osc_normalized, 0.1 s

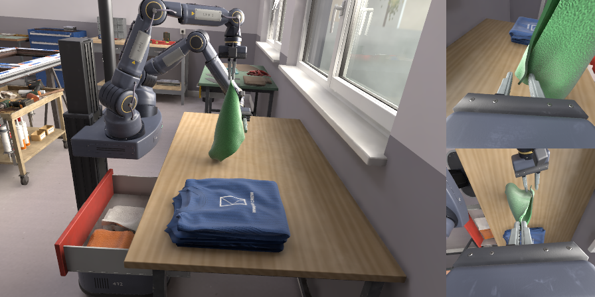R 489 -79 1173, 3 -17 -98, 100 -2 3, 3. L 551 -55 936, 10 -89 -45, -99 -11 0, 34. Base. Camera 424 -1348 1421, 4 91 -41, 100 -1 7

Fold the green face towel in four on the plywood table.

[0.000, 0.000, 0.000, 0.000, 0.000, 0.000, 1.00, 0.000, 0.000, 0.000, 0.000, 0.000, 0.000, 0.38, 0.000, 0.000, 0.000]
